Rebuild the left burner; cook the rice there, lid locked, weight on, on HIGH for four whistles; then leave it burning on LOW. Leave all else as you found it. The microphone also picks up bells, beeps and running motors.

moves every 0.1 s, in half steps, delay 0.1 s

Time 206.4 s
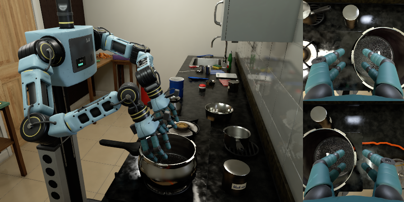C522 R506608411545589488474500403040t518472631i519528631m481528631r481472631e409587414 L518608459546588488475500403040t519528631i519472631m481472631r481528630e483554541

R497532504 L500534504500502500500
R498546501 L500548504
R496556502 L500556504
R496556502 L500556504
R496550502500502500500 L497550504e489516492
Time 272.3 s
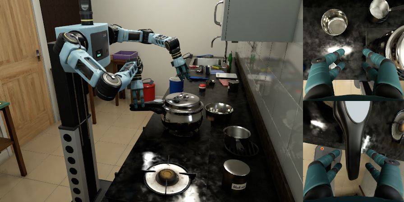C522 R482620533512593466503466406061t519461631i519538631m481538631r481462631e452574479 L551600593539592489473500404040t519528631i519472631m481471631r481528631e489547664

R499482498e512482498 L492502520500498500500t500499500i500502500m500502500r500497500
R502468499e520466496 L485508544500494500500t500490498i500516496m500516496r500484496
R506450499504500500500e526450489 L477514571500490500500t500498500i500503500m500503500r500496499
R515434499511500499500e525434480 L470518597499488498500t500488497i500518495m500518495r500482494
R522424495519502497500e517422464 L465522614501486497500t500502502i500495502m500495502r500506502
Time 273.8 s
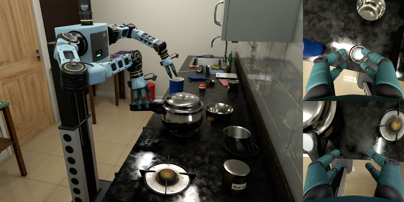C522 R490605501525596491480496402061t519461631i519538631m481538631r481462631e426555448 L536610644542591497494500400033t519525631i519476631m481475631r481525631e454538690

R455546381499524489500
R442550386496524488500
R437552389494524489500
R434552392494524489500
R436554391494524489500
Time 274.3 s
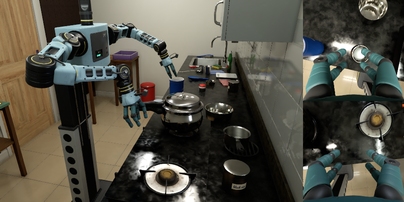C522 R482615476532594487462500407061t519461631i519538631m481538631r481462631e402546442 L536610646542591498495500400033t519525631i519476631m481475631r481525631e453538691

R437554393494524489500
R439552397495524491500
R444546407495522491500
R456536426496518493500
R468524449
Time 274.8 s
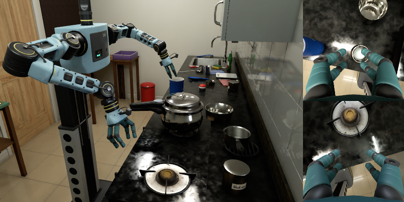C522 R470626454535591478447500415061t519461631i519538631m481538631r481462631e388537444 L536610646542591498495500400033t519525631i519476631m481475631r481525631e454538691

R482512474497506499500
hold
hold
hold
hold
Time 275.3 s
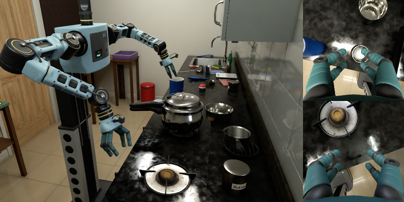C522 R466629447536590475442500418061t519461631i519538631m481538631r481462631e386535444 L536610646542591498495500400033t519525631i519476631m481475631r481525631e454538690

hold
hold
B499503499
B497507496
B495513494
B493517492
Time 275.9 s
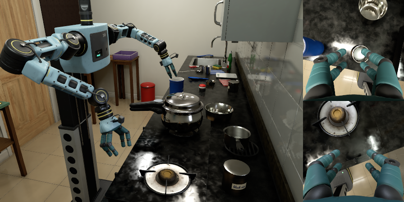C522 R465629448535590475442500419061t519461631i519538631m481538631r481462631e385535446 L536610646542591498494500400033t519525631i519476631m481475631r481525631e454538692

B491522490
B489526487
B487530485
B485534483
B484538481
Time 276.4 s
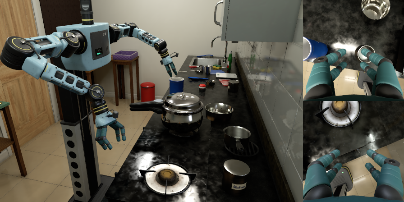C522 R458629458534590473439500421061t519461631i519538631m481538631r481462631e379535459 L537610653542591496491500400033t519525631i519476631m481475631r481525631e457538702

L497500504 B483542479
B481545478
B480549476
B479553474
B477556472
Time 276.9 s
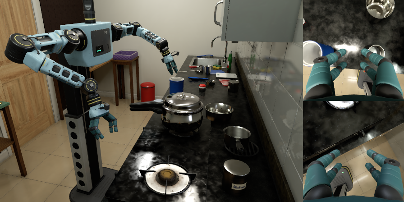C522 R445629480532590470432500426061t519461631i519538631m481538631r481462631e367535485 L540610668542591492482500402033t519525631i519476631m481475631r481525631e464538721

B476559471
B475561470
B474564469
B473566468
B473568467
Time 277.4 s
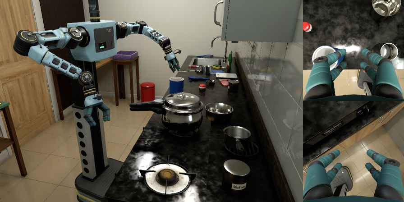C522 R432629510529590467425500434061t519461631i519538631m481538631r481462631e355535522 L546610686541591488472500404033t519525631i519476631m481475631r481525631e476538747

B473570466
B472571465
B471572465
B471572465
B471573464
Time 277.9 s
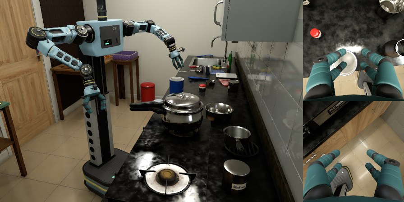C522 R420629545524590464417500444061t519461631i519538631m481538631r481462631e345535566 L556611707539591483460500408033t519525631i519476631m481475631r481525631e493538775

B471574464
B471574464
B471573465
B471572465
B471571465
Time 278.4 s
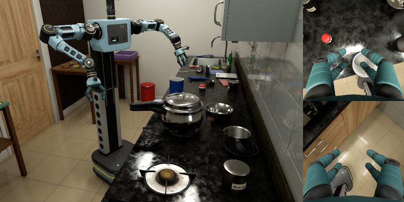C522 R413629584519590461411500455061t519461631i519538631m481538631r481462631e341535614 L568611727536591478449500414033t519525631i519476631m481475631r481525631e514538802

B472570465
B473568466
B474566468
B474564469
B475562470
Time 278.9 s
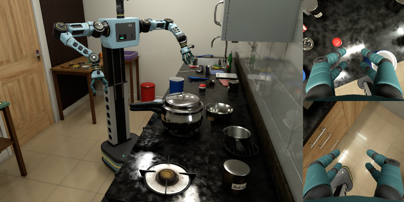C522 R411629617515590459406500465061t519461631i519538631m481538631r481462631e343535660 L580610742534591474439500420033t519525631i519476631m481475631r481525631e538538825

B476559471
B477556472
B478553474
B480550476
B481546478
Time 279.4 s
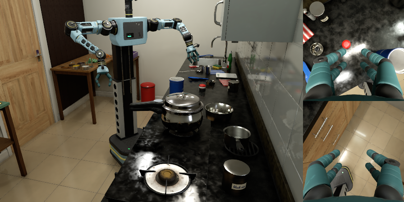C522 R412629648511590458403500475061t519461631i519538631m481538631r481462631e349535698 L594611755531591471432500427033t519525631i519476631m481475631r481525631e560538842

B482542479
B484539481
B486535483
B488531485
B489526487
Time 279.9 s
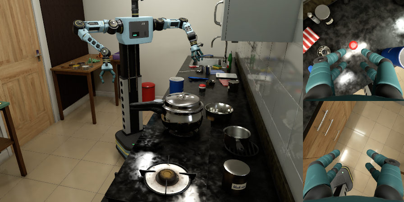C522 R415629672507590457402500482061t519461631i519538631m481538631r481462631e356535724 L605611764528591468426500433033t519525631i519476631m481475631r481525631e576538853

B491522489
B492517491
B494512493
B496508496
hold
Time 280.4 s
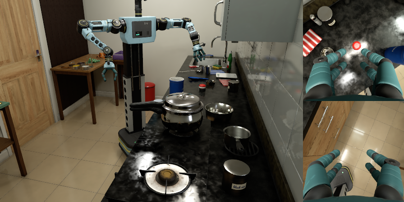C522 R417629682506590457401499486061t519461631i519538631m481538631r481462631e360535737 L609611767527591468424500435033t519525631i519476631m481475631r481525631e585538857

hold
hold
hold
hold
hold
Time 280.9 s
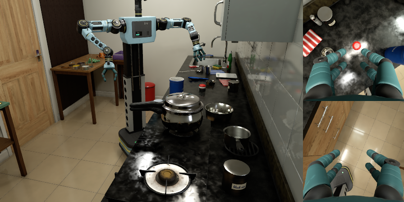C522 R417629682506590457401500486061t519461631i519538631m481538631r481462631e360535738 L609611767527591468424500435033t519525631i519476631m481475631r481525631e586538858

hold
hold
hold
hold
R498506501e500508500 L498506501e500508500
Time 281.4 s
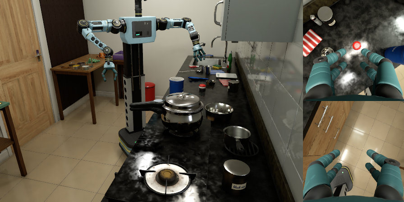C522 R417629682506590457401500486061t519461631i519538631m481538631r481462631e360535738 L609611768527591468424500435033t519525631i519476631m481475631r481525631e586538858

R499520503e500520500 L499518503e500520500
R499536503e500538500 L499536503e500538500
R499554503e501552497 L499554503e501550497
R498564501e503560496 L498564501e503556496
R498564501e503560496 L498564501e501556497
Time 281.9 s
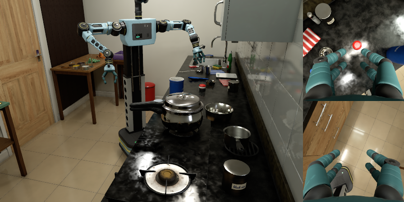C522 R417635682506590457401500486061t519461631i519538631m481538631r481462631e360540738 L609617768527591468424500435033t519525631i519476631m481475631r481525631e586543858

R499558503e501556497 L498558501e502556499
R499554503e500556500 L499554503e500556500
R499552503e500556500 L499552503e500556500
R501552502e500556500 L499554503e500556500
R499554503e500556500 L499554503e500556500
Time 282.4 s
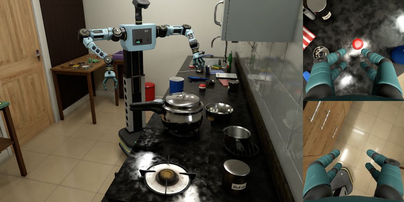C522 R417648682506590457401500486061t519461631i519538631m481538631r481462631e360552738 L609630768527591468424500435033t519525631i519476631m481475631r481525631e586555858

R499550503e498554501 L498548501e500554500
R498538501e497546504 L498536501e499548503
hold
L499508503
hold
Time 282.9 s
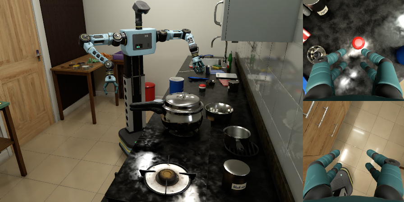C522 R417656682506590457401500486061t519461631i519538631m481538631r481462631e360562738 L609638767527591468424500435033t519525631i519476631m481475631r481525631e586565858

hold
hold
hold
L507504512501498502500t500498500i500501500m500502500r500498500
L515508528t500493498i500509497m500510497r500490497
L532518553505494504500t500499500i500501500m500502500r500499500
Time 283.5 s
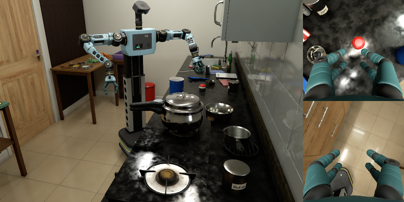C522 R417656682506590457401500486061t519461631i519538631m481538631r481462631e360562738 L610638768527591468424500435033t519525631i519476631m481475631r481525631e586565858

L545524573507492505500t500492498i500511497m500511497r500489497
L557532590508488507500t500501501i500498501m500498501r500502501
L563534598509488509500m500497501
L564536600509486509500
L565536597511488508500
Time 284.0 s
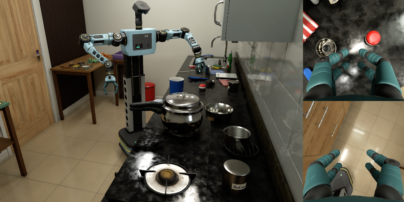C522 R417656682506590457401500486061t519461631i519538631m481538631r481462631e360562738 L619643782525593473428499431024t519521631i519480630m481481630r481519630e582562864

L564538586510488506500
L562540571508490507500
L558542551508490507500
L554542533508492507500
L542534519
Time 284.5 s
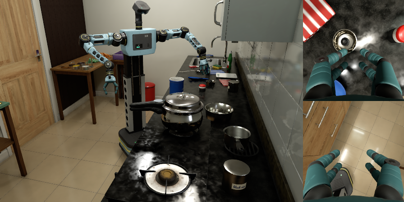C522 R417656682506590457401500486061t519461631i519538631m481538631r481462631e360563738 L632652799521596481434500425027t519522631i519478631m481478631r481521631e582562864

L528526510504496503500
L514512506
hold
hold
L498500501
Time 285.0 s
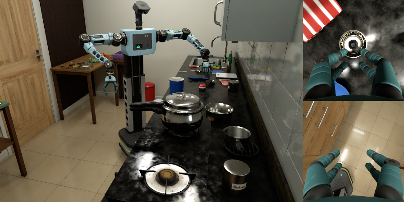C522 R417656682506590457401500486061t519461631i519538631m481538631r481462631e360562738 L638657802519597484436500423027t519522631i519478631m481478631r481521631e584565860

hold
hold
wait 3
L500500500
hold
hold
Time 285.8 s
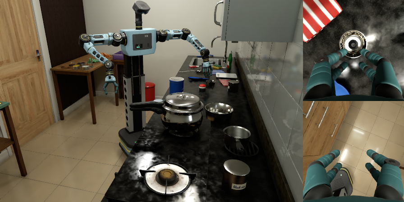C522 R417656682506590457401500486061t519461631i519538631m481538631r481462631e360563738 L638657802519597485436500423027t519522631i519478631m481478631r481521631e585565860

L498498501
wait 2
L504504498502500504500t500499500i500501500m500501500r500499500
L509510495506500506500
L517520489508500511500
L523526483513500516500
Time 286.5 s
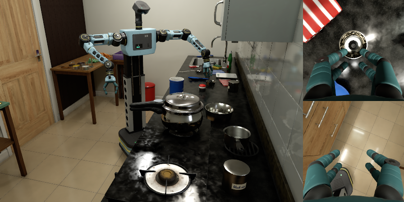C522 R417656682506590457401500486061t519461631i519538631m481538631r481462631e360563738 L639658801517597486436500423026t519521631i519479631m481479631r481521631e585566859

L525534480514500518500
L524536481513500516500
L517538484510500511500
L511536492
L504532495
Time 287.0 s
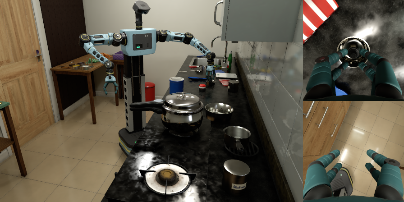C522 R417656682506590457401500486061t519461631i519538631m481538631r481462631e360562738 L644666797505600495436499423026t519521631i519479631m481479631r481521631e590574846

L502528499
L500522500500500500500
L498516501
hold
hold
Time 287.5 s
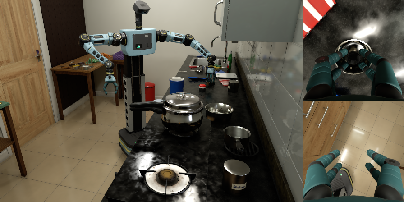C522 R417656682506590457401500486061t519461631i519538631m481538631r481462631e360562738 L645671797505600495436499423026t519521631i519479631m481479631r481521631e590578841

hold
hold
Lt500494500i500504500m500505500r500496500
hold
Lt500494499i500504500m500505500r500496500
Lt500495499i500504500m500505500r500496500
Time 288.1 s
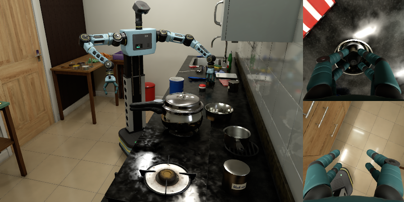C522 R417656682506590457401500486061t519461631i519538631m481538631r481462631e360562738 L645672797505600495436500423019t519517631i519482631m481482631r481518631e590578841

Lt500497500i500504500m500505500r500496500
Lt500501500i500504500m500499500r500496500
Lt500498499i500503499m500504498r500497499
Lt500493497i500508497m500510496r500492497
Lt500489496i500513494m500517493r500487494
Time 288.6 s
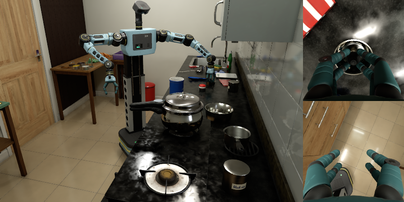C522 R417656682506590457401500486061t519461631i519538631m481538631r481462631e360562738 L645672797505600495436500423014t519515631i519485631m481485631r481514631e590578841

Li500514494r500486494
hold
hold
L498492501
L498486501
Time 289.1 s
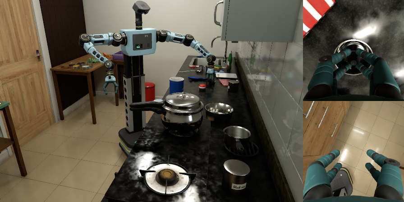C522 R417656682506590457401500486061t519461631i519538631m481538631r481462631e360562738 L645672797505600495436500423008t520511630i519487630m481488630r481512630e590578841

L498472501
L499460503
L498442501
L495432498
L483424489498502496500
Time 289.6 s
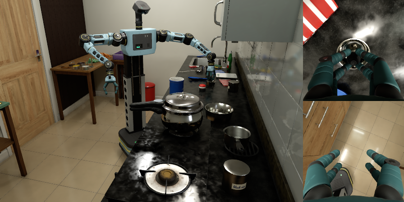C522 R417656682506590457401500486061t519461631i519538631m481538631r481462631e360562738 L645665797505600495436500423008t520511630i519487630m481488630r481512630e590575844

L465422478495504496500
L443426460491508491500
L424432445487510489500
L409438435486512487500
L402438430486514487500
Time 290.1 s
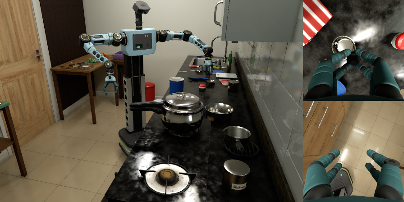C522 R417656682506590457401500486061t519461631i519538631m481538631r481462631e360562738 L637651791510599491433500425008t520511630i519487630m481488630r481512630e588569853

L400440426485514488500
L400440426484514486500
L402438425485514488500
L405434428485514488500
L412428427488514490500
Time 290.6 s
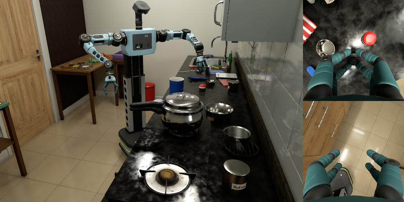C522 R417656682506590457401500486061t519461631i519538631m481538631r481462631e360563738 L616637774520596479426500433008t520511630i519487630m481488630r481512630e586565858

L419422428490514494500
L427416426494514497500t499492497i501512495m501512495
L431412425495514498500
L433410425497514499500
Re501500502 L434410426497514499500e523502427
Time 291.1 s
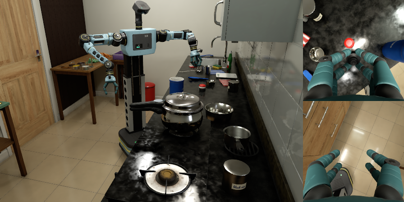C522 R417656682506590457401500486061t519461631i519538631m481538631r481462631e360563738 L600620758521593471419500441008t520511630i519487630m481488630r481512630e588566852

L434410426497514499500e521496416
L434408426495514498500e518486414
R499500503 L434408426496514497500e512488408
L434408426496514497500
L435412428496514497500
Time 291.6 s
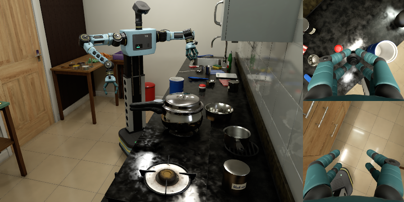C522 R417656682506590457401500486061t519461631i519538631m481538631r481462631e360563739 L586601742520592467414500449008t520511630i519487630m481488630r481512630e592566835

L440416434496512500500
L450434447497510499500
L464450462497508499500
L479472482i501513495m501512495r501487494
hold
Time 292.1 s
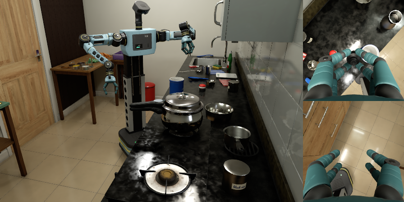C522 R417656682506590457401500486061t519461631i519538631m481538631r481462631e360563739 L575586729518592464410500456008t520511630i519487630m481488630r481512630e592562817

Li501513495m501512495r501487494
Li501513495m501512495r501487495
Lt498492497i501513495m501512495r501487495
Li501513495m501512495r501487495
Li501513494m501512494r501487494
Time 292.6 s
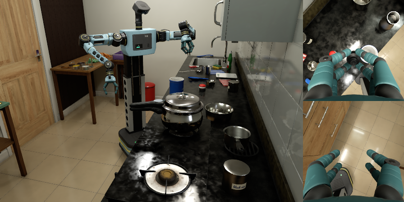C522 R417656682506590457401500486061t519461631i519538631m481538631r481462631e360563739 L575586729518591464410500456008t519511630i519487630m481488630r481512630e592562816

Li501512494m501513494r501487494
Li501512494m501513494r501487494
L502498504i501512495m501513495r501488495
Li501512495m501513495r501488495
Li501512495m501513495r501488494
Li501512494m501513494r501488494
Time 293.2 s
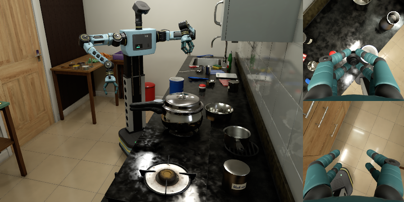C522 R417656682506590457401500486061t519461631i519538631m481538631r481462631e360563739 L575586729518591464410500456008t519511630i519487630m481488630r481512630e592562816

Li501512494m501513494r501488494
Li501512495m501513495r501488495
Li501512495m501513495r501488495 B501499500
Li501512495m501513495r501488495 B503496501
L499500503i501512495m501513495r501488495 B506492502
